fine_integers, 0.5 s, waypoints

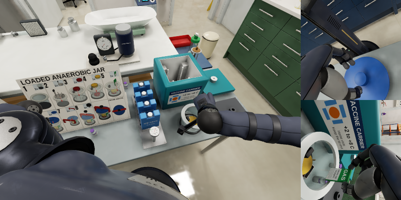R 491 -73 151, 43 -46 -78, 77 64 4, 16, tips 15 26 124, 15 69 125, 7 45 63, -11 43 56, -22 42 51. L 70 426 72, 0 0 -100, 57 82 0, 47, tips 15 -16 124, 24 -78 125, 6 -78 125, -10 -41 66, -22 -39 60. Base. Camera 115 31 649, 52 24 -82, 42 -91 0
49149,-7284,15124,10692,22458,-3261,1636,1485,2565,12401,1530,6927,12541,665,4475,6279,-1052,4290,5575,-2199,4183,5127,6977,42572,7163,9302,29995,46,4656,1510,-1616,12402,2381,-7763,12491,586,-7782,12491,-984,-4073,6618,-2158,-3905,6004,0,0,0

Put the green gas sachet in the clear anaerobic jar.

49085,-7284,9834,10652,22349,-3195,134,1517,3307,12231,1607,6214,12347,666,4477,6271,-1029,4277,5574,-2121,4090,5213,7011,42569,7176,9298,29997,47,4626,1522,-1605,12401,2378,-7768,12489,584,-7787,12487,-987,-4081,6611,-2109,-3837,5932,1,0,1
